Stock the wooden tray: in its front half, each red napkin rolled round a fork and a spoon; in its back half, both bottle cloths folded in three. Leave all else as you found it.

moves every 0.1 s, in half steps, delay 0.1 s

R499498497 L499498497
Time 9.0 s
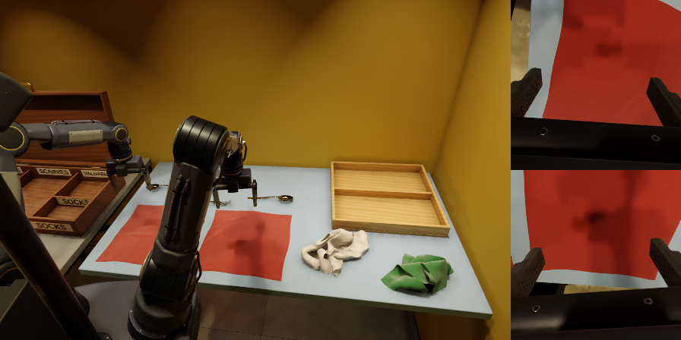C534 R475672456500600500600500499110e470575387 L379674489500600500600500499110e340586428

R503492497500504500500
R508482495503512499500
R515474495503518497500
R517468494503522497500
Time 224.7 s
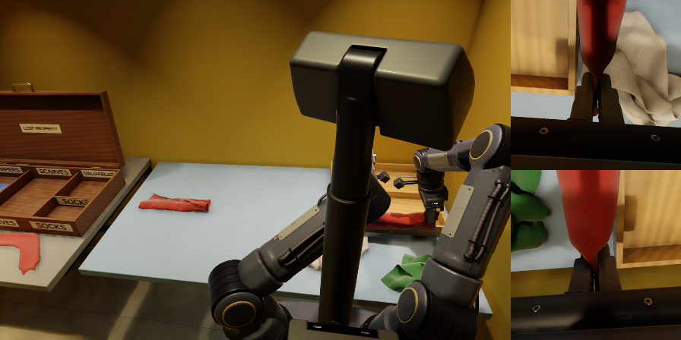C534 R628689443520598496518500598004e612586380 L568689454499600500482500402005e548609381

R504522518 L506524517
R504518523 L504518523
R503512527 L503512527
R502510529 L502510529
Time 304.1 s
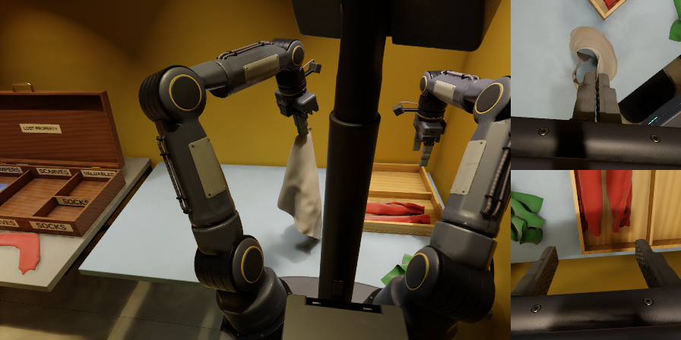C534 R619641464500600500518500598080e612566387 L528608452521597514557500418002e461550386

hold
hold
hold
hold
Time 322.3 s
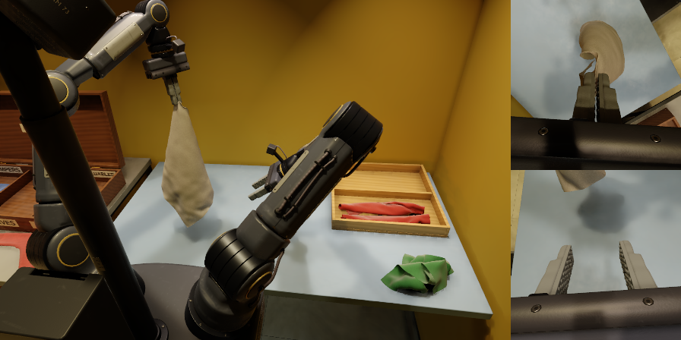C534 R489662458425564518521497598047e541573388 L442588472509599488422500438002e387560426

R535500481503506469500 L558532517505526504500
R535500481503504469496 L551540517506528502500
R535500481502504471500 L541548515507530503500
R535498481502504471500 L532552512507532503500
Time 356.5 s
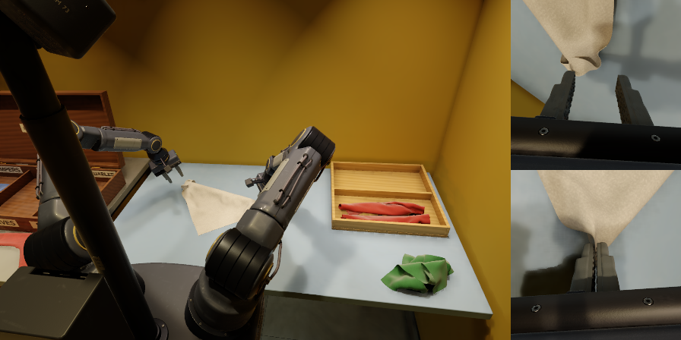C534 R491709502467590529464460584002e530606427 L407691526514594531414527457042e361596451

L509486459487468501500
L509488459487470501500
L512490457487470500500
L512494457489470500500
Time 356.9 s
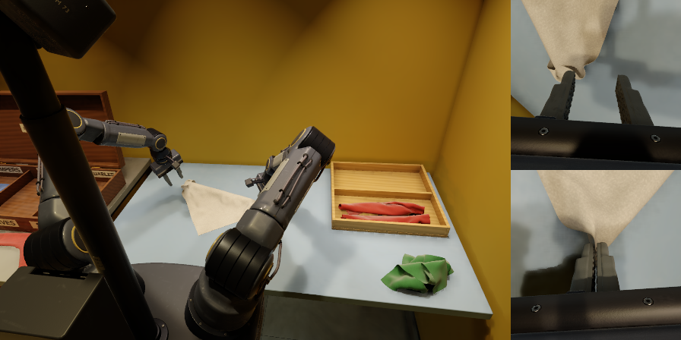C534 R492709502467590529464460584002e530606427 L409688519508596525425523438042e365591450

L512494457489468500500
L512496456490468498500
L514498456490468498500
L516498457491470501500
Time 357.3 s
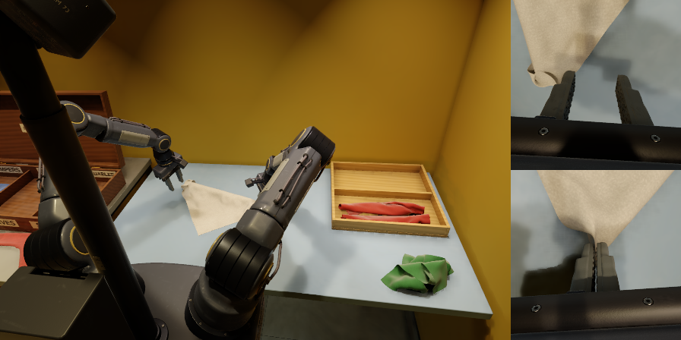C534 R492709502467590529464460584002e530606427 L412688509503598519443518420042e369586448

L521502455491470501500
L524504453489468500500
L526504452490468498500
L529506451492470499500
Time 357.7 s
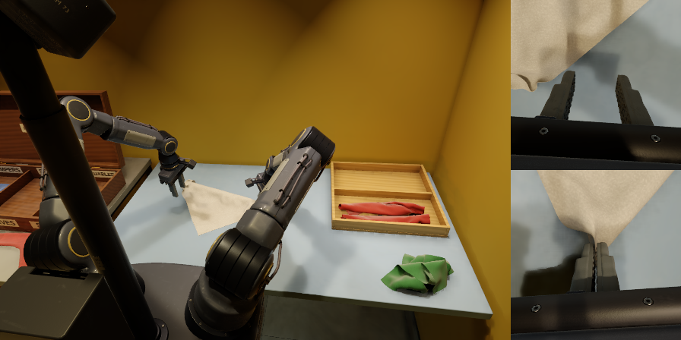C534 R492709502467590529464460584002e530606427 L417688500499599512464511407042e374582447

L531508452492470499500
L531510452491468496500
L530510454493468497500
L533512452493468497500
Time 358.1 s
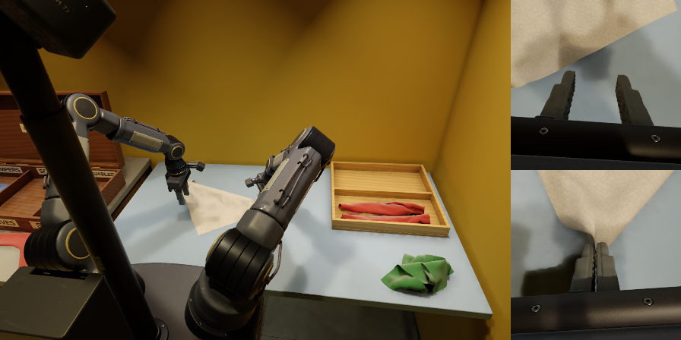C534 R492709502467590529464460584002e530606427 L423691490498600506487505401042e380580446

L532514454494470498500
L529518456494468498500
L526518460497468497500
L523520462497468497500
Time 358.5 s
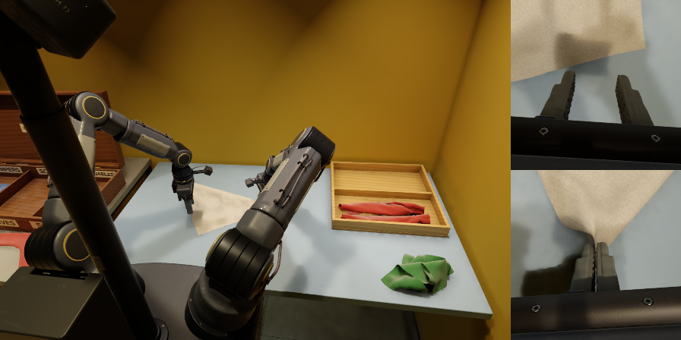C534 R492709502467590529464460584002e530606427 L431695479499600501514501401042e388579445

L521528467498470499500
L515542471500470500500
L510546478500474500500
L506540485500482500500
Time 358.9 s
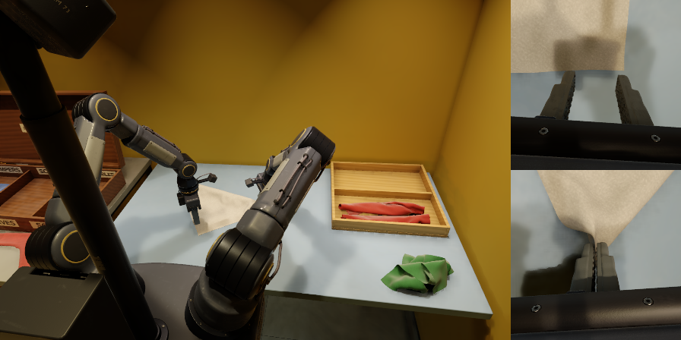C534 R492709502467590529464460584002e530606427 L434703473499600500536500407042e395582446

L503526493500490500500
hold
L499500497501498498500
hold
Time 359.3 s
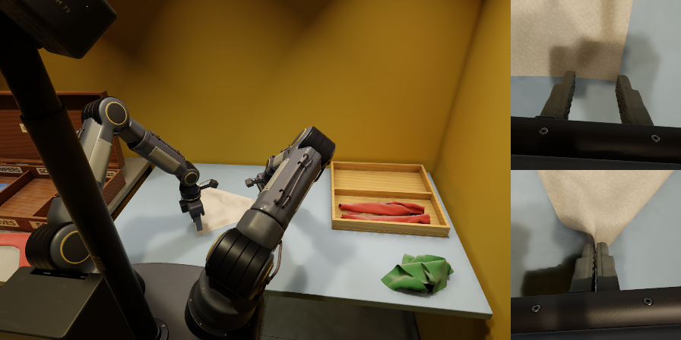C534 R492709502467590529464460584002e530606427 L435707472500600500540500409042e398584447

hold
L500504500
L500510500
L499520497
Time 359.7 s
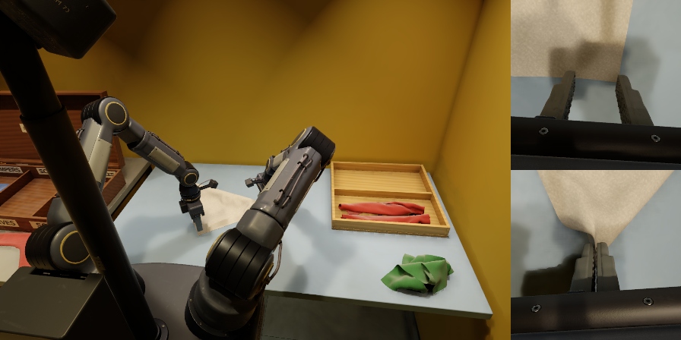C534 R492709502467590529464460584002e530606427 L435708472500600500541500409042e398584448

L499524497500502500500
L499520497
L499512497
L499506497
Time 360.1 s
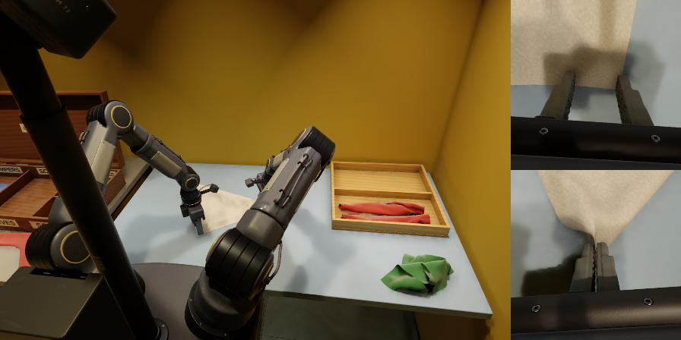C534 R492709502467590529464460584002e530606427 L435712472500600500540500408042e399587449

hold
L498502499500500500495
hold
hold
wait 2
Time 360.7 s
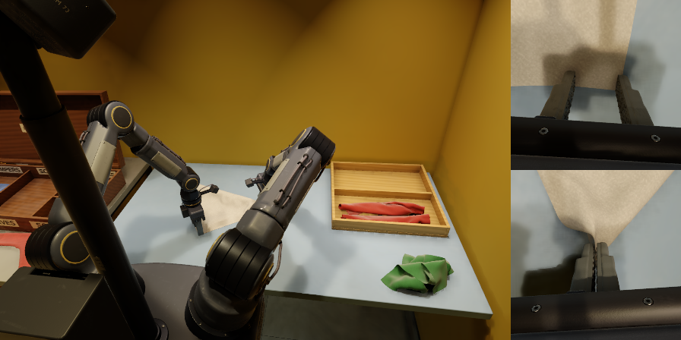C534 R492709501467590529464460584002e530606427 L435712472500600500540500408037e399587449

L499502497
L499502497500500500496
hold
hold
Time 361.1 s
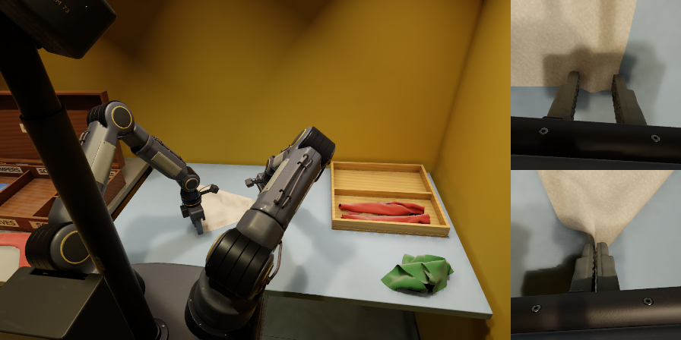C534 R492709502467590529464460584002e530606427 L435712472500600500540500408033e399587449

hold
L499502497500500500496
hold
hold
hold
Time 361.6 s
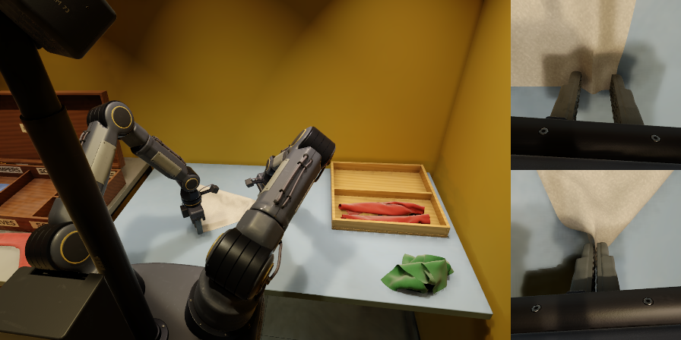C534 R492709502467590529464460584002e530606427 L435712472500600500540500408030e399587449

L499502497500500500495
hold
hold
hold
L498502499500500500497
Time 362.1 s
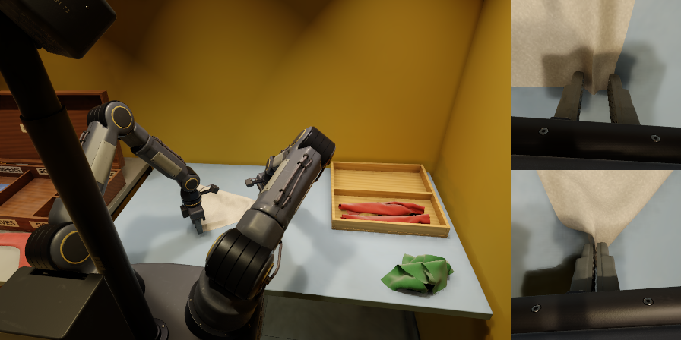C534 R492709502467590529464460584002e530606427 L435712472500600500540500408025e399587449

hold
hold
hold
L499502497500500500495
hold
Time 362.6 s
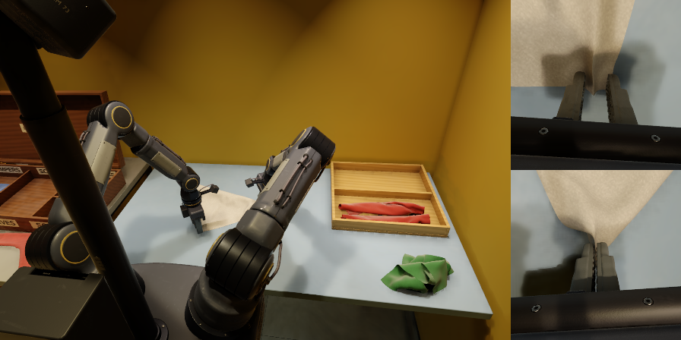C534 R492709501467590529464460584002e530606427 L435712472500600500540500408022e399587449

hold
hold
L499502497500500500496
hold
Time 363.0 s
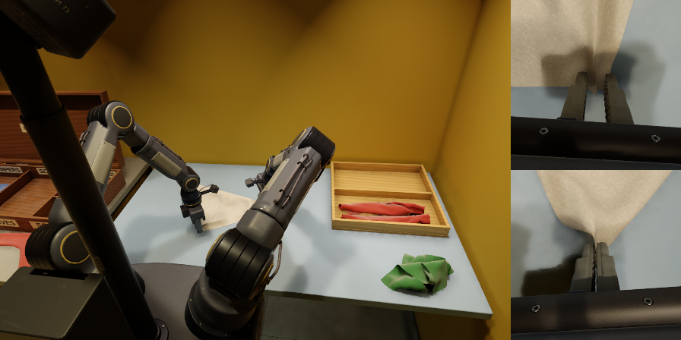C534 R492709502467590529464460584002e530606427 L435712472500600500540500408013e399587449

hold
hold
L499502497500500500497
L499502497500500500497
hold
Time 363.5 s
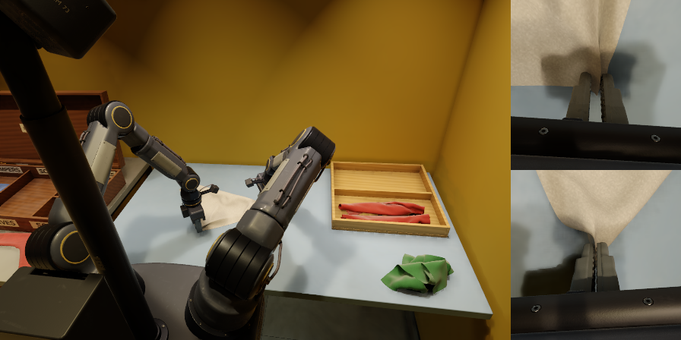C534 R492709502467590529464460584002e530606427 L435712472500600500540500408010e399587449

hold
L498502499500500500497
hold
L499502497500500500503
hold
L499502497500500500495
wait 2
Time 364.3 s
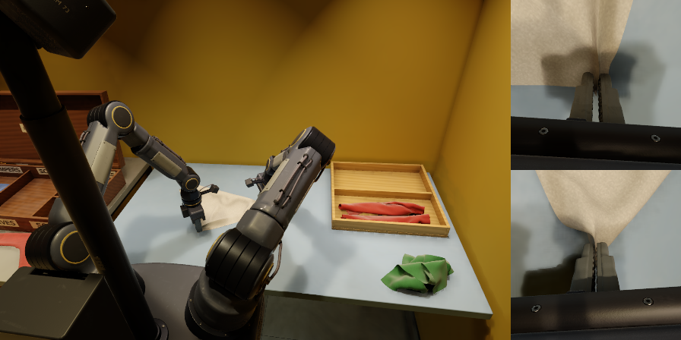C534 R492709502467590529464460584002e530606427 L435712472500600500540500408006e399587449

hold
hold
hold
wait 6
R499492497498500495500 L496490500504500501500
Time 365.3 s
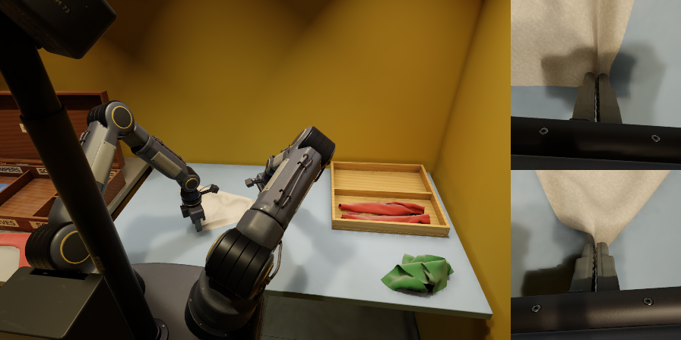C534 R492709502467590529464460584002e530606427 L435712472500600500540500408002e399587449

R499486497495502490500 L494476504509500505500
R498476499494504483500 L493458512516502508500e517464472
R498468499491504478500 L492444516520502510500
R498460499488506474500 L490438520521504508500
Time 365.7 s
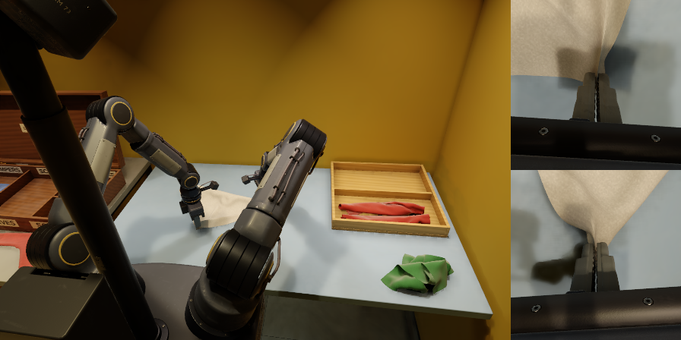C534 R492705502476594526462467586002e524601428 L434706474496600509539510408002e402583445

R497454501489508477500 L491438524519504507500
R499448502493512485500 L491442524511506506500
R501444503495514490500 L492442527507506503500
R501444503498514495500e476466491 L491442529504508501500
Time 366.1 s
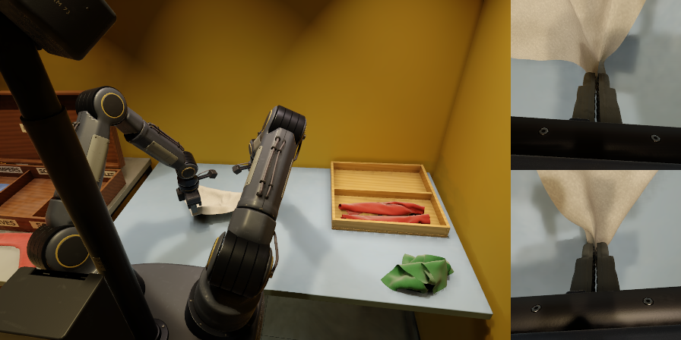C534 R492695502491598520465478591002e513591429 L432693480492598520535521409002e402573438

R499446502500512500500e485470488 L491444531504510501500
R500444504502512501500 L493446531504514501500
R500444504502514501500 L494448534502514501500
R502442505502514501500 L496446535502514501500
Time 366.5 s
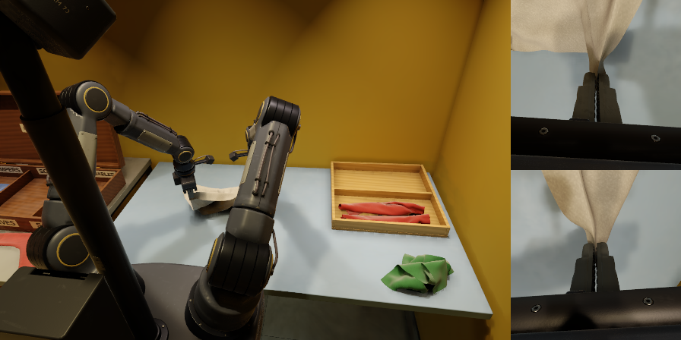C534 R492683503494598521473478594002e509584426 L431681487493597523527524407002e395569435

R502442505504514501500 L495446537502516501500
R502444505504514501500 L495448537502516501500
R502444507502514501500 L495446537502516501500
R501444509502514501500 L497446535503514499500
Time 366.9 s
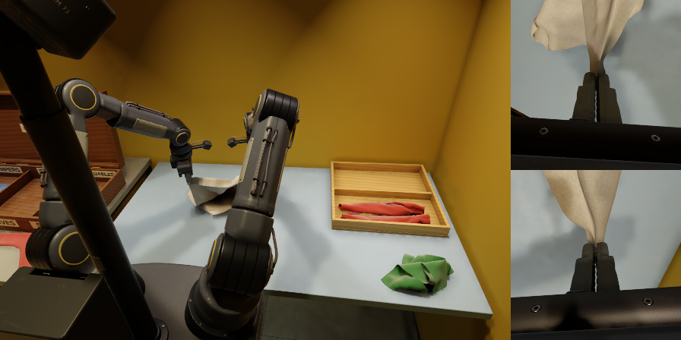C534 R493669505496597524485475596002e507577422 L430668496496597525514525404002e388567434

R502446507504514500500 L500448534504512500500
R502444507504512500500 L500446534504512501500
R502444507502512501500 L498446533504512501500
R504444508502512501500 L498446533504512500500
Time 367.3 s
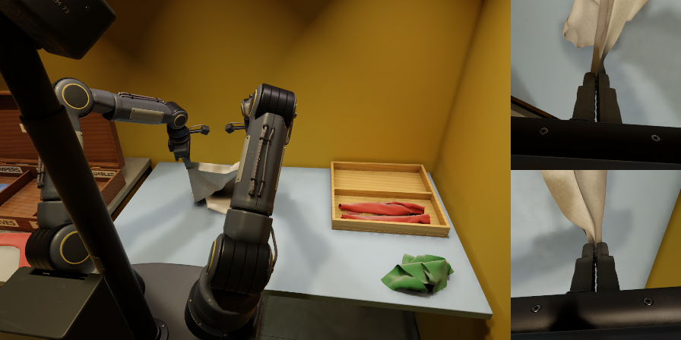C534 R493659507498596527493473596002e506573419 L430658503498596527506527404002e385566434

R501444509504512500500 L500444534504512500500
R499444508504512500500 L502444535503512499500
R501444509504512500500 L502446535502512501500
R501446509503510499500 L500448534504510501500
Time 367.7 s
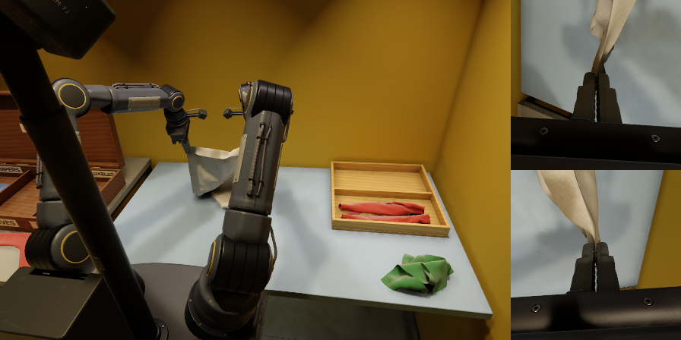C534 R493647509501596529502471596002e504570417 L430646511501596529498529404002e384567434

R502444511503512499500 L503446533504510500500
R500446511504512500500 L503448533504510500500
R500444511504510500500 L502446535504512500500
R502444511504510500500 L504446534504512500500
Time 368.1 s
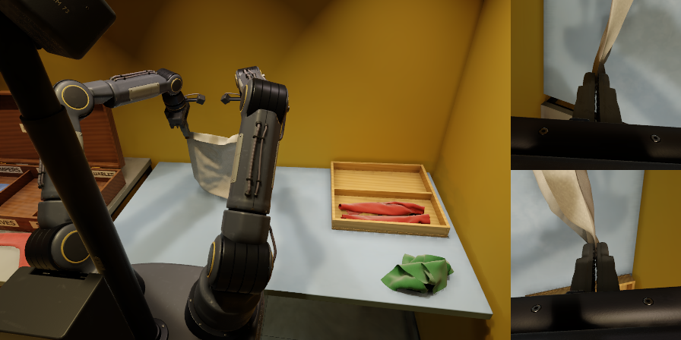C534 R494635512504595532510468594002e501568416 L430634519503595531490531406002e384568436

R500448511504510500500 L505450532504510500500
R501458509504508500500 L505458527504508500500
R500472504502506501500 L502470518504504500500
R499484502 L502484507
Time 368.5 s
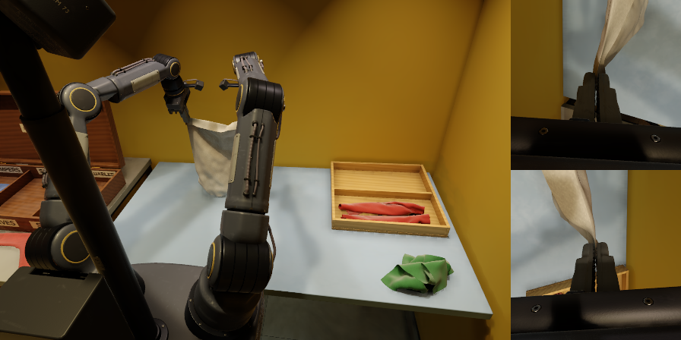C534 R494625515506594534516466593002e499568416 L431625526506594533484534407002e387571439

hold
hold
L499498497
hold
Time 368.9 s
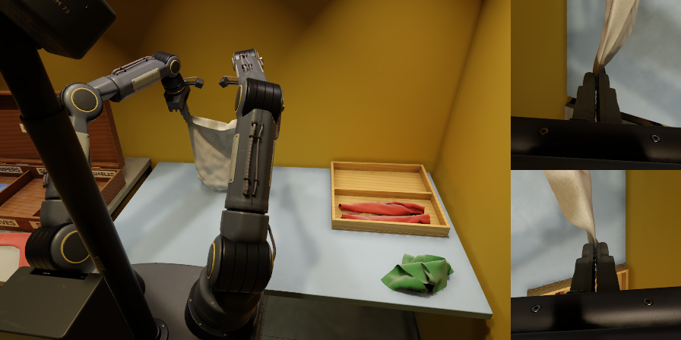C534 R494624515506594534517466592002e498568417 L432624526506594534484535408002e388572439

hold
hold
hold
L499500497500502500500
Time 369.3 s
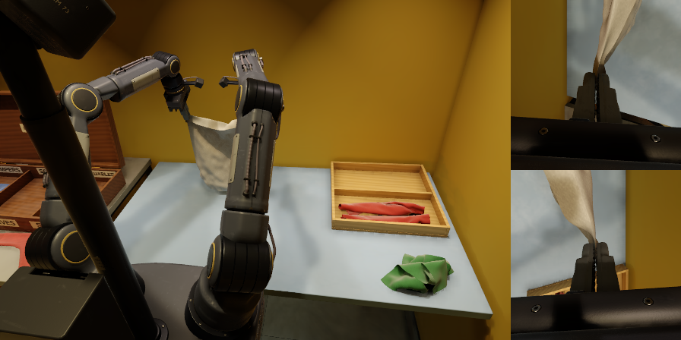C534 R494624515506594534517466592002e498568417 L431624526506594534484535408002e388572439

hold
hold
hold
hold
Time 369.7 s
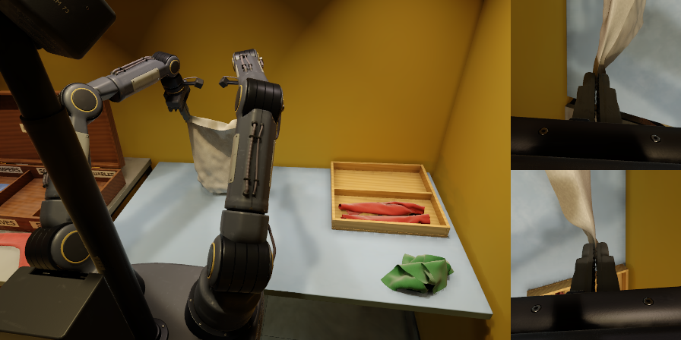C534 R494624515506594534517466592002e498568417 L431624527506594534483534408002e387572439

hold
hold
hold
hold
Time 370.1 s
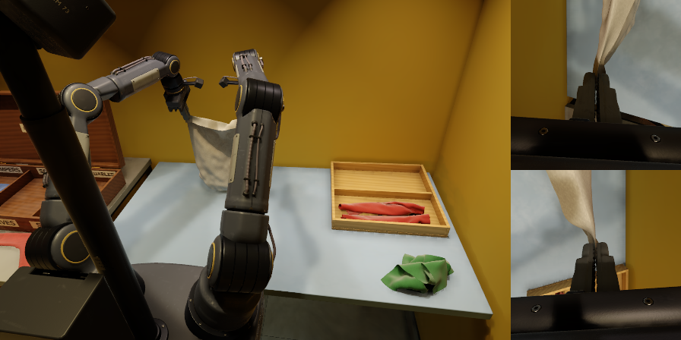C534 R494624515506594534517466592002e498568417 L431624526506594534483534408002e387572439

hold
hold
hold
hold
